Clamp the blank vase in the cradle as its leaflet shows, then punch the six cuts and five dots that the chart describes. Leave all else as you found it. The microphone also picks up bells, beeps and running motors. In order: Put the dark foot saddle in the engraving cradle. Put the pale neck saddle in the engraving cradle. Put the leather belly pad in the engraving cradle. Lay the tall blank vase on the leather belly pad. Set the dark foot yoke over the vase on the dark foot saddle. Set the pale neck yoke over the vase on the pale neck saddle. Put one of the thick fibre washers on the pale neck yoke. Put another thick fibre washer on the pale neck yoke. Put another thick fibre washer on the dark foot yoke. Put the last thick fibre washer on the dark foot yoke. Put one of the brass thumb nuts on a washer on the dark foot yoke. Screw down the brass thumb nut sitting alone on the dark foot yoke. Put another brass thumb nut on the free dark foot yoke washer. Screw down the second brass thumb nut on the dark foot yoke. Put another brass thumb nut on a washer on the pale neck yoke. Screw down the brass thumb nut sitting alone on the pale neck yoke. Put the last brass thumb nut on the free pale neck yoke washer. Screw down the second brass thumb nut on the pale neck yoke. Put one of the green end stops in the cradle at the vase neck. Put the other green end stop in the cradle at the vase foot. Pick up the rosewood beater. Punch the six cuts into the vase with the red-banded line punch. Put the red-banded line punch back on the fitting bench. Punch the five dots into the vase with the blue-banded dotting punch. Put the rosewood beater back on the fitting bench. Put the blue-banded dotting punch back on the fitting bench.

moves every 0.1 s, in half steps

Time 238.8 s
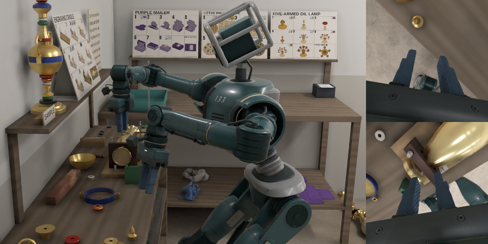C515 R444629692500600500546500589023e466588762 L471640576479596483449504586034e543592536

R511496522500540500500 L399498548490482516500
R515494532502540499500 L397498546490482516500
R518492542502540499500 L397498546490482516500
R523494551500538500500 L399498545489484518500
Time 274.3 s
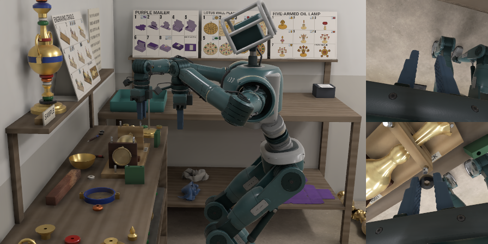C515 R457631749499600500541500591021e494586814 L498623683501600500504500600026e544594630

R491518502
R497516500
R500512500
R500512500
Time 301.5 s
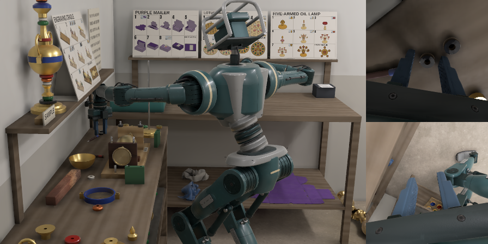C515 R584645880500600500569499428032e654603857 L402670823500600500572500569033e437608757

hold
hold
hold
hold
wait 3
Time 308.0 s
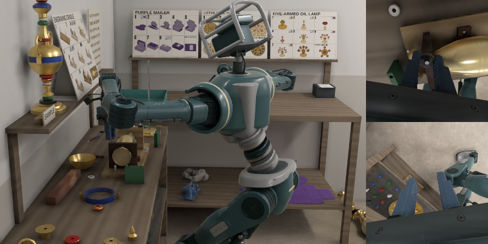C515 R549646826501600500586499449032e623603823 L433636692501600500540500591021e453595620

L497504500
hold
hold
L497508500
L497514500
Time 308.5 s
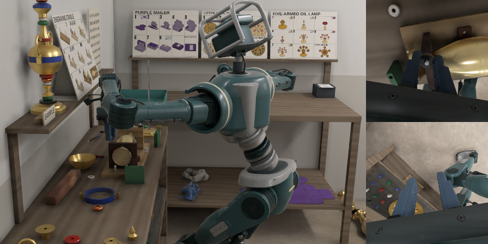C515 R549645826501600500586500449032e623603823 L433637692501600500540500591021e453595620

L497518500
L497518500
L497520500
L497518500
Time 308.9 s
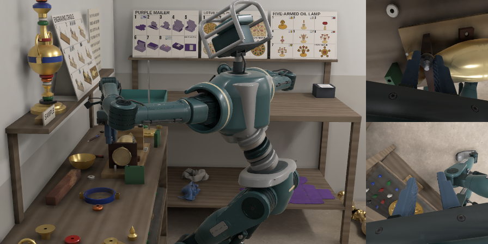C515 R549645826500600500586500449032e623603823 L433640692501600500540500591021e453596620

L497518500
hold
hold
L497512500500500500515
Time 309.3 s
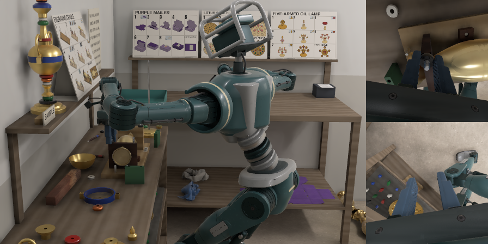C515 R549646826500600500586500449032e623602823 L433640692500600500540500591021e453596620

R497500503500500500506 L497504500500500500511
R486504515503502503500 L497488500
R471510530505506506500 L500468500500502500500
R455516549509508511500 L511446491500504500500
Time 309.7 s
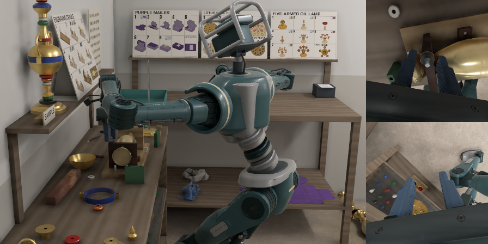C515 R545647831498600502585503447038e621602824 L433636691500600500541500591032e453595620

R441522567513510515500 L523438478500508500500
R433526576513512518500 L535450464500510500500
R426528582514514519500 L543466458500512500500
R424528587517514520500 L540482463499510498500
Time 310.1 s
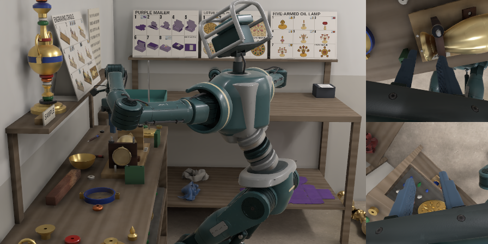C515 R531652847486598512578519441038e614600828 L440627684500600500548500588032e457594615

R424528587518514521500 L531488471499508498500
R424528587517514520500 L529488472
R427526584515514521500 L531486471500504500500
R435522572513512518500 L526488475
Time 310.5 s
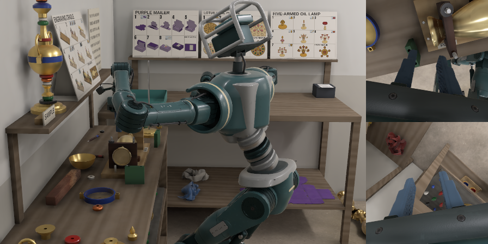C515 R516658864474593525569535436038e604600833 L446624678500600500551500586032e461594610

R447518561513510515500e459496514 L520492480e511502491
R463512543509506511500 L511496488e512498487
R478508527507504508500
R489506512
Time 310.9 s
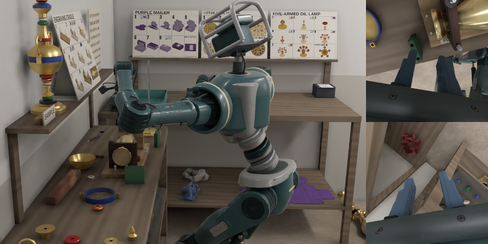C515 R509660872470590531563543436038e597601835 L449623676500600500551500586032e464594607

hold
hold
R500500500
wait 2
L501500502
L500500503
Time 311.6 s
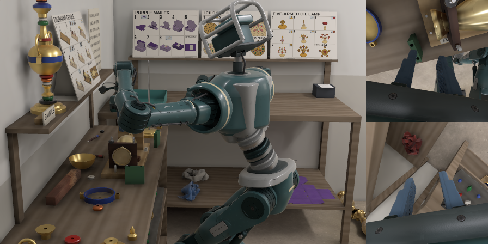C515 R508660872469590531563544436038e597601835 L449623676500600500551500586032e463594607

hold
hold
hold
B501498504
B502493516
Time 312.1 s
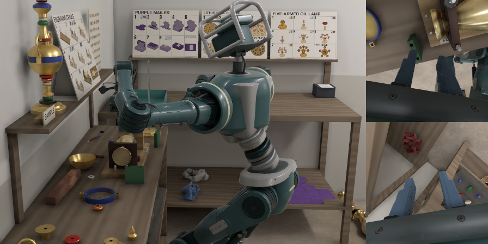C515 R507660872469590531564544436038e596601836 L449623676500600500550500586032e463594607

B505487533
B507480549
B509475561
B510472568
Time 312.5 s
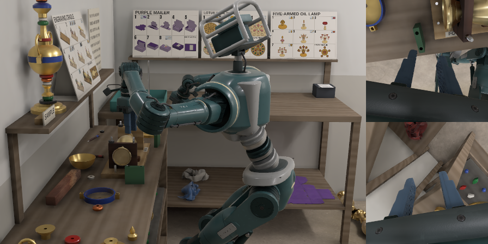C515 R484660872465590526572544447038e581601847 L456623669500600500537500593032e478594604

B511472570
B510474566
L500500500 B509477558
B507482546
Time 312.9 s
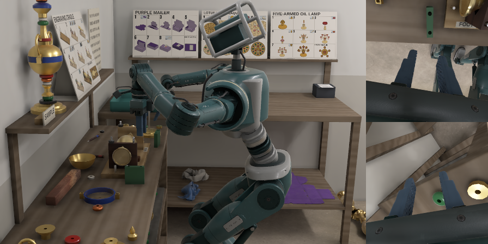C515 R457660867461590519581543461038e555601860 L465623663500600500520500598032e500594602

B504489529
B501495513
B500496511
B499490524
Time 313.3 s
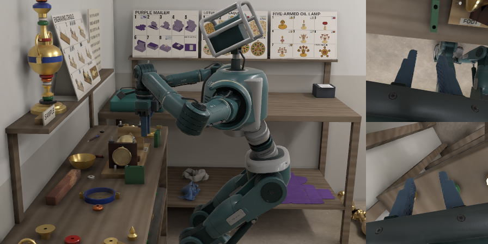C515 R449660864460590517583544465038e546601863 L469623660500600500514500599032e508594602

B499483543
B499476557
B500472567
B500470571
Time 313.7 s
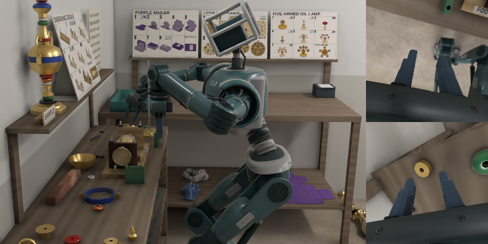C515 R429660853458590510588544479038e527601869 L483623656500600500497500600032e529594605

B500472569
B499475563
B499478554
B500484539
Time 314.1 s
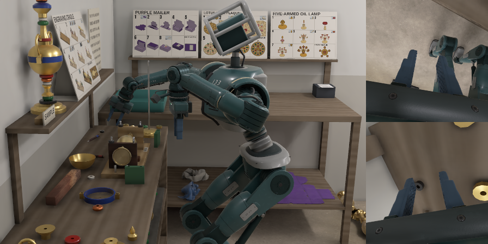C515 R411660839457590503590543495038e503601871 L498623654500600500480500598032e554594612

B500491521
hold
hold
hold
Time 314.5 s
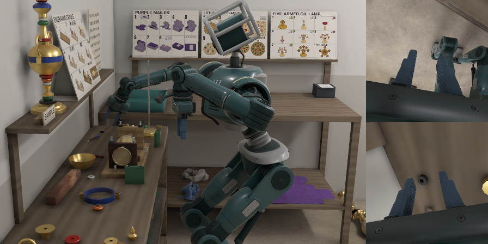C515 R409660837456590502590544497038e498601871 L500623654500600500478500598032e558594614

hold
hold
R495500494
R490500488500498500500
R488500486
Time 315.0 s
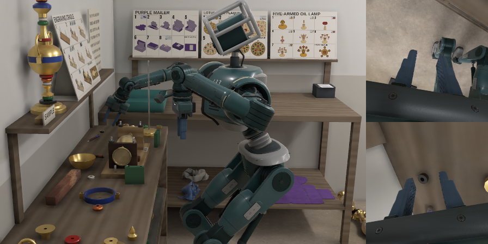C515 R408660836456590501590544497038e497601870 L500623654500600500478500598032e558594614

R492500491
hold
hold
hold
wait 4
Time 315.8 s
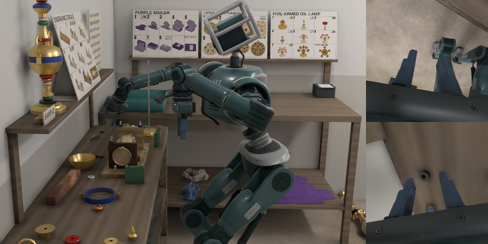C515 R407660835456590501590544498038e496601870 L500623654500600500478500598032e558594614

R492508497499500493500
R483518493498500486500
R474528488499498477500
R472532489501500470500
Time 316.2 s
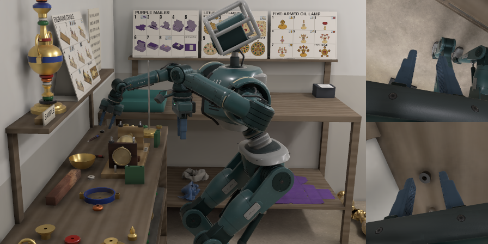C515 R403664833468595500595532498038e490601866 L500623654500600500478500598032e558594614

R478528490500500466500
R488522495498500464500
R496516498498500467500
R499514498499500472500
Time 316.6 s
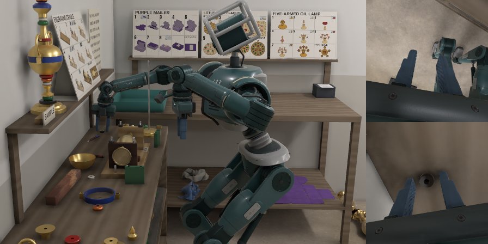C515 R401669832492600499600508498038e477602854 L500623654500600500478500598032e558594614

R500510500501500480500
R500508500500500487500
R500506500500500494500
hold
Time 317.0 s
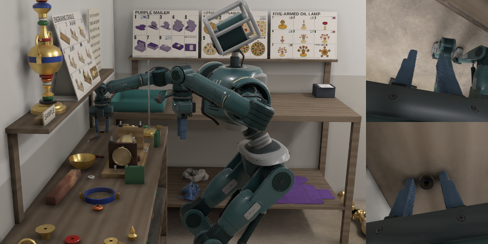C515 R401670832500600500600500498038e473603849 L500623654500600500478500598032e558594614

hold
R500502500500500500462
hold
hold
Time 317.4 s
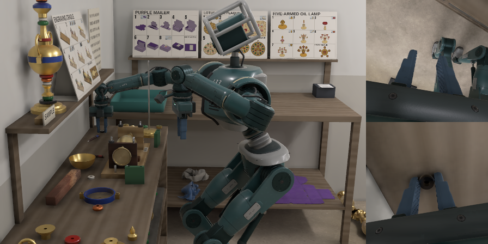C515 R401670832500600500600500498022e473603849 L500623654500600500478500598032e558594614

hold
hold
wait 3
R500486500500500503500
R500472503501500507500
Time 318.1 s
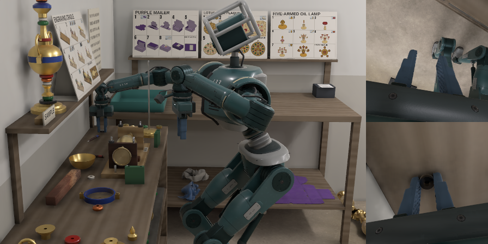C515 R401669832498600500600502498021e473603849 L500623654500600500478500598032e558594614

R498472501502500517500
R500484500501500528500
R506488500500500537500
R514480498500500540500
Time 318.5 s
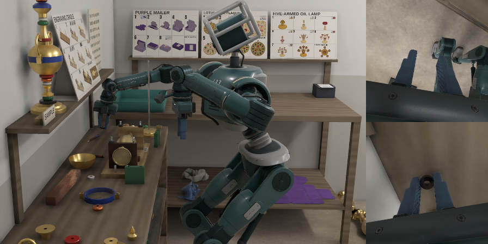C515 R401665832477597501597523498021e481601858 L500623654500600500478500598032e558594614

R529456496500500537500
R543432498500500534500
R546410498500498524500
R543402498499498511500
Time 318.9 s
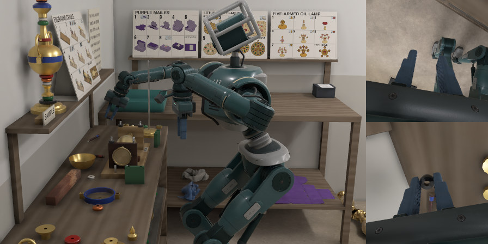C515 R410649832457590501590543498021e496599870 L500623654500600500478500598032e558594614

R537394497
R537392497500496497500
R537390497
R537392497500496497500e508474501
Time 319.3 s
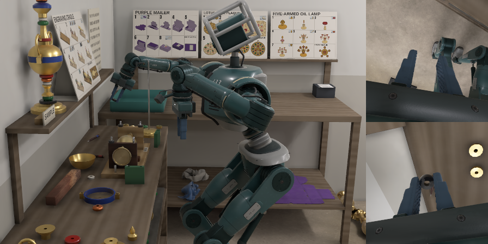C515 R418627832457590500590543500021e501597872 L500623654500600500478500598032e558594614

R537390497500496497500e502474499
R536394498
R533406498499498496500
R527422498500498497500
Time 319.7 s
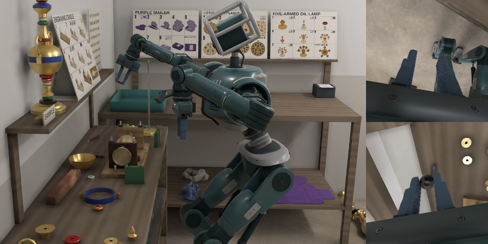C515 R425606831458591499591542501021e501592872 L500623654500600500478500598032e558594614

R519448497
R510466499502498499500
R504484499
R502494499
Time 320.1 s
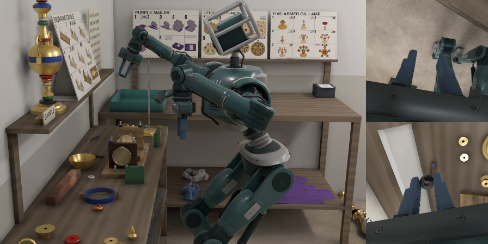C515 R427600831458591499591542503021e500590871 L500623654500600500478500598032e558594614

hold
R500500500
hold
B500503501
B500507504
B500512508
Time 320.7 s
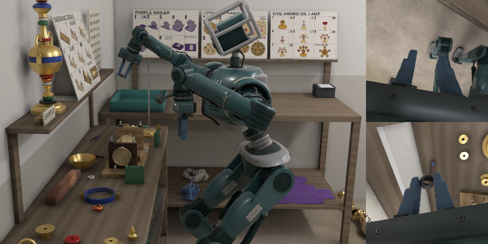C515 R427600829458591499591542503021e500590870 L501623652500600500477500597032e559594613

B501517512
B501522515
B501527518
B500530520
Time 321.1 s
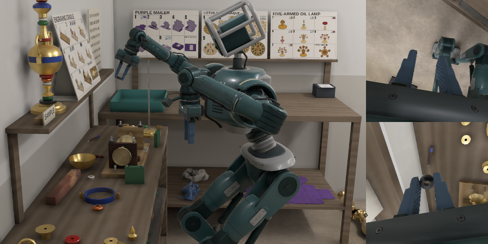C515 R425600813458591497591542507021e496590859 L507623640500600500473500596032e566594604

B500533522
B500536524
B501537525
B501538526
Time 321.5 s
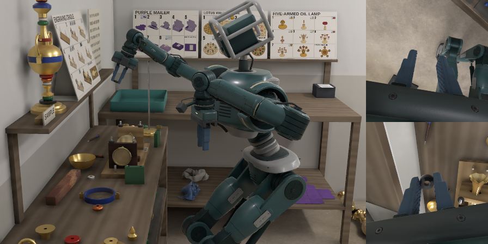C515 R425600789459591494590542514021e492590840 L518623622500600500466500594032e579594591

B501538526
B500539527
B500537526
B500536524
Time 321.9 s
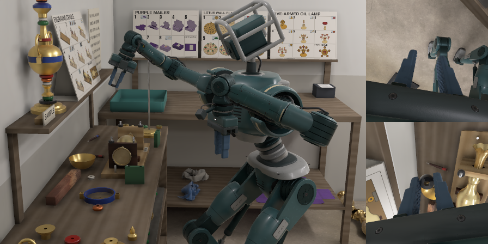C515 R426600763459591491589542521021e489590819 L532623604500600500459500591032e595594577

B501534522
B501531521
B501526518
B500522516
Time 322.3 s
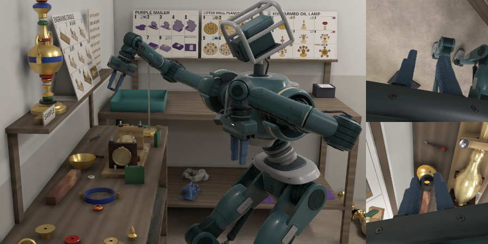C515 R428600743460591489587542526021e488590802 L543623590500600500454500589032e608594567

B500518512
B500514509
B500509505
hold
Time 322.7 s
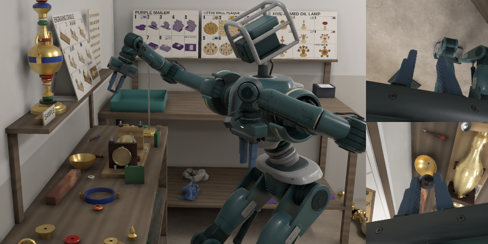C515 R429600735460591488587542528021e488590794 L548623585500600500452500588032e615594562

hold
hold
hold
hold
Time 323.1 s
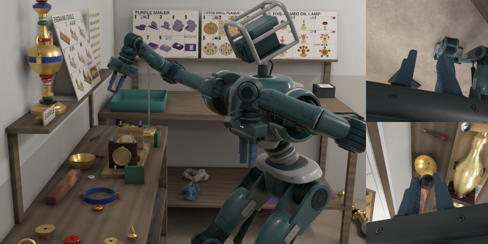C515 R429600735460591488587542528021e488590794 L548623585500600500452500588032e615594562

R508500488502494499500
R515500474505488496500
R523500456506480492500
R530502445509472489500
